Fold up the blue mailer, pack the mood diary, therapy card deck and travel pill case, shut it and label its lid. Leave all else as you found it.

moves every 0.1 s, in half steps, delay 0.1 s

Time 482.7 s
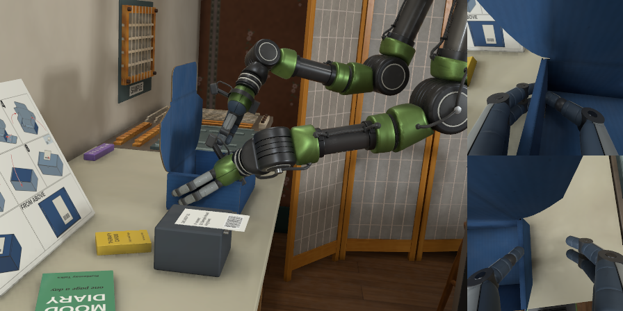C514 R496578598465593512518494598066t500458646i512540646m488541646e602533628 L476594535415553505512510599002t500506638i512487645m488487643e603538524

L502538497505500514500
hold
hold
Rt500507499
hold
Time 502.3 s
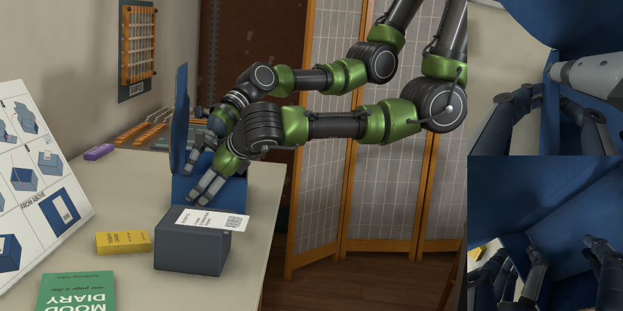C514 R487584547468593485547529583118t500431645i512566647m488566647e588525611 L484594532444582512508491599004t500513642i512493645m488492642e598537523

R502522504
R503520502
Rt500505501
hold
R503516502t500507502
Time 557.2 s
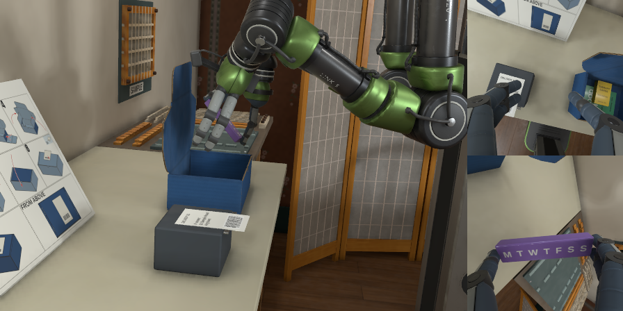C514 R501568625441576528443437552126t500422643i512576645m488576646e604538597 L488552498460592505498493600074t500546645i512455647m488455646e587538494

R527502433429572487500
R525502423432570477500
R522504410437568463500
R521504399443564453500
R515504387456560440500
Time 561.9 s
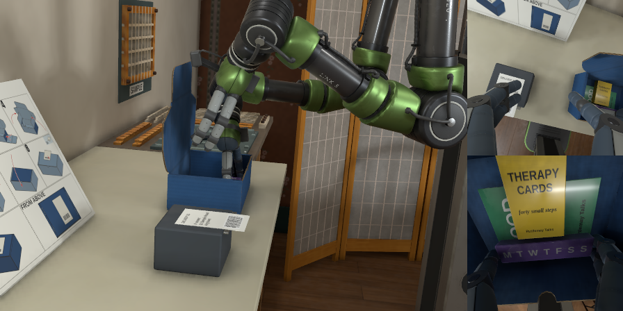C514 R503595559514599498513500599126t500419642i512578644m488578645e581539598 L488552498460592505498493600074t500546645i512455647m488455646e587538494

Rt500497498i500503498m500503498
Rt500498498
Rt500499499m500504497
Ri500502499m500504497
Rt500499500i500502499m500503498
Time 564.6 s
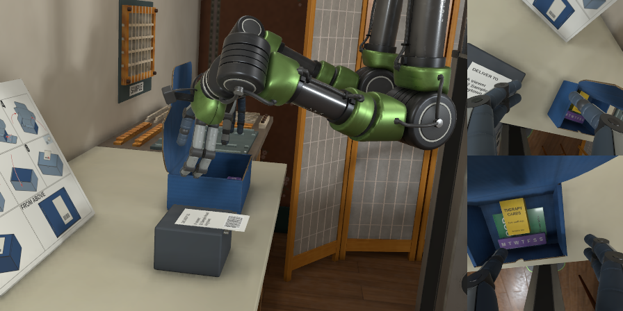C514 R501567580493600500520501598117t500433646i512567647m488567647e590539600 L479563496471589534471458586074t500546645i512455647m488455646e579539493

R492478643505512539500t500511500i500489500m500488500 L431526530567466456500
R493480645503512538500t500511500i500488500m500488500 L431514540565470452500
R490484645505514539500t500511500i500489500m500489500 L431508545565472449500
R477504655514524541500t500508500i500493500 L433504549563478445500
R466530664526536541500t500502500i500498500m500498500 L433504549564482444500
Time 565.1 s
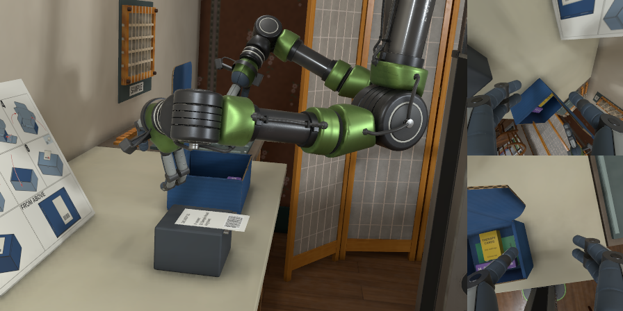C514 R498563613463593505528507596079t500451646i512548647m488547647e600539596 L464569504488569572433441545074t500546645i512455647m488455646e561538486

R469546676540544539500t500507500i500494500m500493500 L433504549563486443500
R479550682547548537500t500519498i500485499m500485499 L433506549564490441500
R501544686555546533500t500505500i500496500m500496500 L433506549563494440500
R523538688560546527500t500495500i500503500m500504500 L437506547560498443500
R549530684569544513500 L456502534542500459500
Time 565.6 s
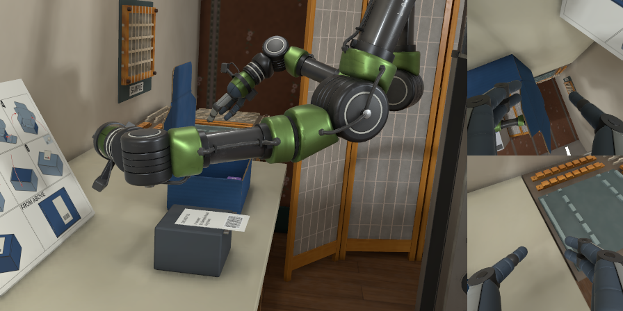C514 R494571650448574542556492583057t500464645i512538646m488537646e603538592 L450569515505531595408463516074t500546645i512455647m488455646e541532482

R573524676573544501500m500506500 L477500520
R594508665581540490500
R607494655586536484500
R610482635592528473500i500501500
R609478614592520463500
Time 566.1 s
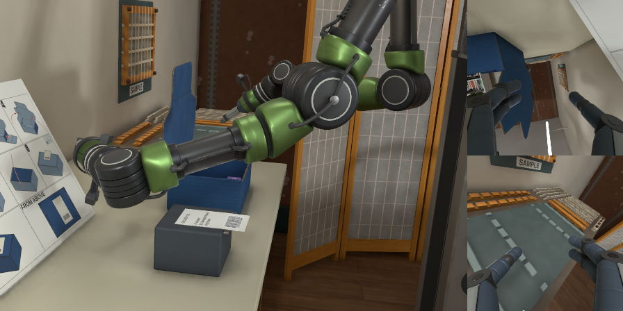C514 R511573687467539586574453549073t500454646i512544647m488545646e605537587 L445569519508517598404474512074t500546645i512455647m488455646e535530481

R597482587588510449500
R586488562582502437500
R564488538578492429500
R542482518577484428500
R505458497578476439500
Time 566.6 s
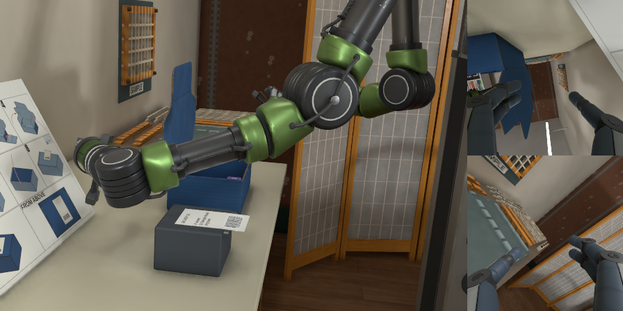C514 R528569702477497597551415509074t500454646i512545647m488545646e605537584 L445569519508517598404474512074t500546645i512455647m488455646e535530481

R473436479579466458500
R458432467567466476500
R460440461553468488500
R465452460539474495500
R468456460534476499500
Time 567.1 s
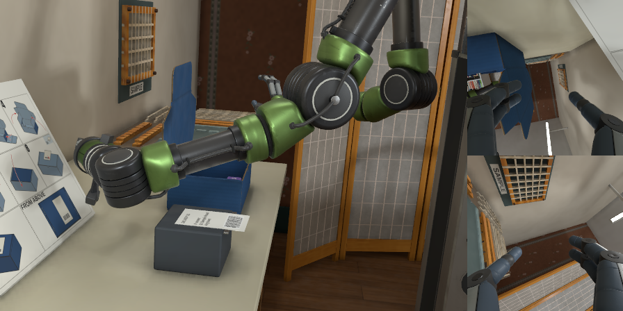C514 R523556697451459577525409468074t500454646i512545647m488545646e605536582 L445569519508517598404474512074t500546645i512455647m488455646e535530481

R470456461533476500500
R468458460533474500500
R465456454534472499500
R451452426549462493500
R436452394564452487500
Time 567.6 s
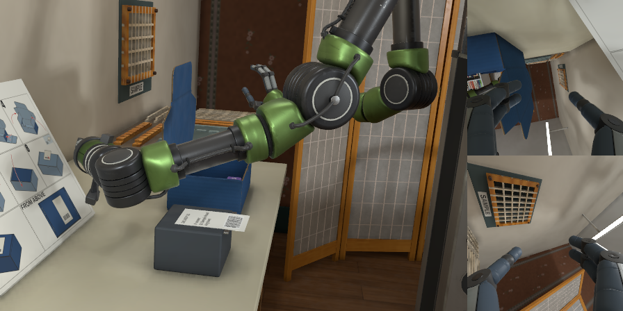C514 R515547687438444555532418452074t500454646i512545647m488545646e605537583 L445569519508517598404474512074t500546645i512455647m488455646e535530481

R426476374575448470500
R420506369580450456500
R422532373582452447500
R425546375583454446500
R436554374582450447500
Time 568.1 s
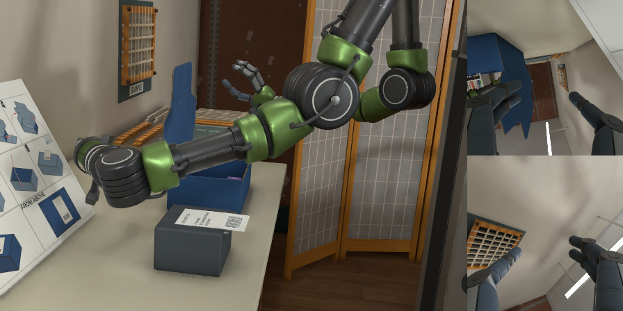C514 R498545661413450499534442426074t500454646i512545647m488545646e604537584 L445569519508517598404474512074t500546645i512455647m488455646e535530481

R447558370581446452500
R464562368580440456500
R480566367578434459500
R496568372574430461500
R508568379572426463500
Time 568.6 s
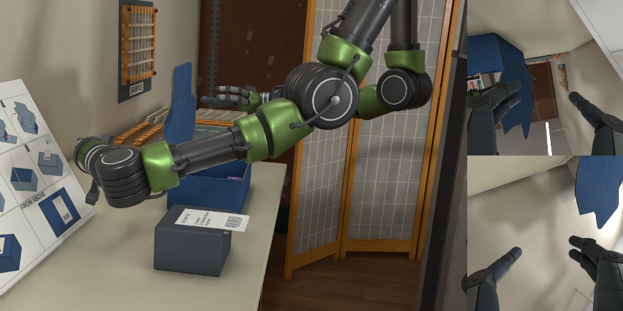C514 R489559633416496447552473419074t500454646i512545647m488545646e604538588 L445569519508517598404474512074t500546645i512455647m488455646e535530481

R520554386572424473500
R528536393571420484500
R536520399568416495500
R542510408566412501500
R546506419563410507500
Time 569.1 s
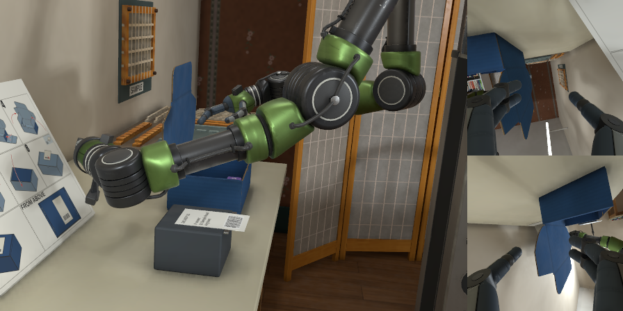C514 R494569609457542420587496451074t500454646i512545647m488545646e602538593 L445569519508517598404474512074t500546645i512455647m488455646e535530481

R546504429559414508500
R527516427542438508500
R505526425
R494524442508486503500
hold
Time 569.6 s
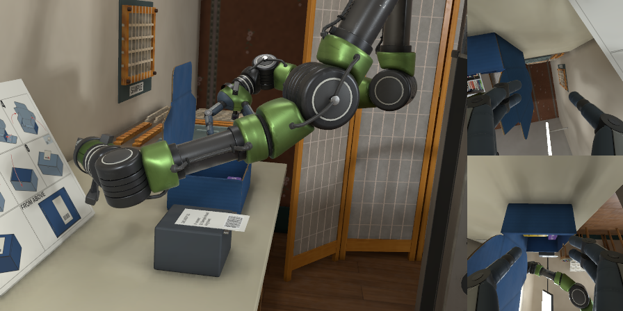C514 R500573593491567426600508495074t500454646i512545647m488545646e601539596 L445569519508517598404474512074t500546645i512455647m488455646e535530481

hold
hold
hold
R504514495
R506528492500502500500 L503498505
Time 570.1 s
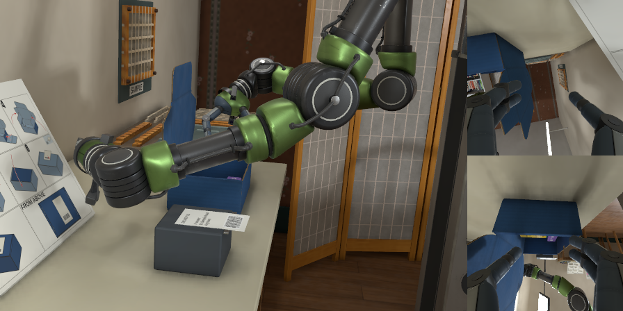C514 R499575590491567426600509497074t500454646i512545647m488545646e601539596 L445569519508517598404474512074t500546645i512455647m488455646e535530481

R506534492 L508498532
R505532497 L518498558500502500500
R503528500 L548498543
R503526500 L577498509
R502520501 L599504491
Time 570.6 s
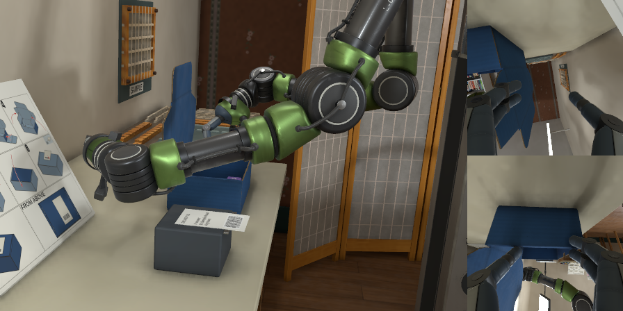C514 R500580589491566426600508496074t500454646i512546646m488545646e601538596 L452569525509517598404474513074t500546645i512455647m488455646e543533485

R503518500 L605508496
L592508519m500498500
L573504537
L548492555
Rm500500501 L525484568m500493501
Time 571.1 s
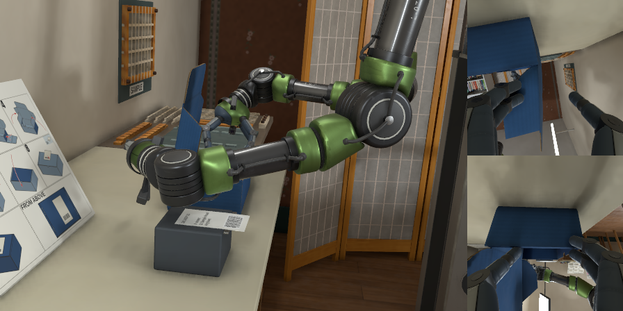C514 R500581590492566425600508496074t500454646i512546646m488545646e600539596 L469570528509517598404474513072t500546645i512455647m488459646e561538488

L505480575m500492501
Ri500499501 L489482575
Rm500500502 L477488568m500495500
L470496561
L463500547m500501500
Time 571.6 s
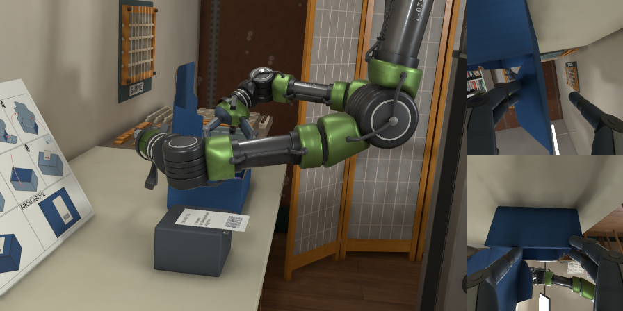C514 R500581590492566425600508496074t500454646i512545646m488545647e600539596 L468567542509517598404474514077t500546645i512455646m488451647e562538490

Ri500499501m500501501 L458502534m500503500
L467500520
L484500508
L518500486
R503514500t500499500 L547502466m500501500
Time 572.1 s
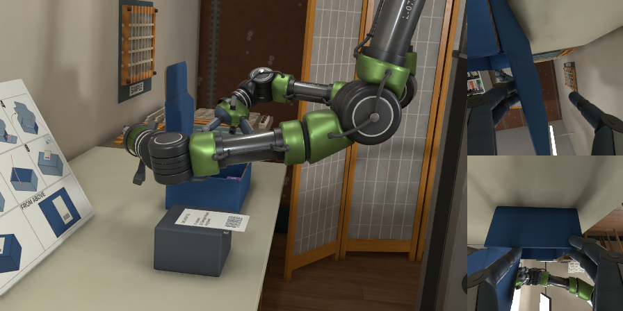C514 R500581590492566425600507495074t500454646i512545647m488545647e600539596 L463567546509517598404474514076t500546645i512453646m488454647e557538491

R503498500 L556504442i500503501
R504480501m500501500 L545506423
R510468520 L518506402
R513460538 L500504386
R513472538 L498502376i500499499
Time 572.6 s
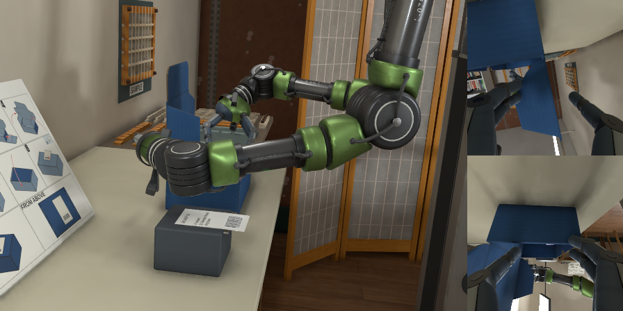C514 R501577592491567426600509496075t500453646i512544647m488546647e601539596 L469569529508517598404474513074t500546645i512456647m488454647e563539489

Rt500501500i500501500 L503500383
Ri500501499m500499499 L507500417
R503498502 L505498455
hold
hold
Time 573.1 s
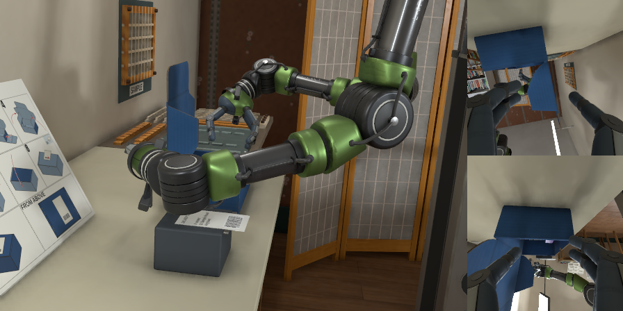C514 R502575595491567426599509496074t500454646i512545646m488545646e601539595 L469569513509517598404474513075t500546645i512455646m488454647e559538485

hold
hold
R487500533480520500500t500508500i500491500m500491500 L539498515478500498500
R472502565462538500500t500504500i500497500m500497500 L578496530455500495500
R460502593446554498500t500515498i500488499m500488499 L608492544438500492500
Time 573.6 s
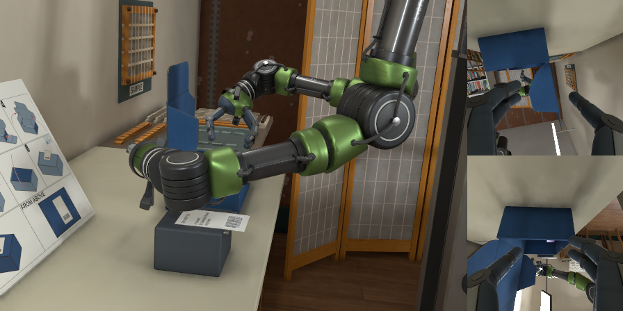C514 R499575599484560422599508486065t500458646i512541646m488540646e599539595 L474569515509526596404477516075t500546645i512455646m488454647e565539488

R458502602442558496500t500505500i500495500m500495500 L614494546433500491500
R458502602440558489500t500505500i500495500m500495500 L594522538435500492500
R455504599441558484500t500506500i500495500m500496500 L565552533439500493500
R455504597440556479500t500518496i500487498m500487498 L533560546458500495500
R456504595440554476500t500504499i500497500m500497500 L513548564
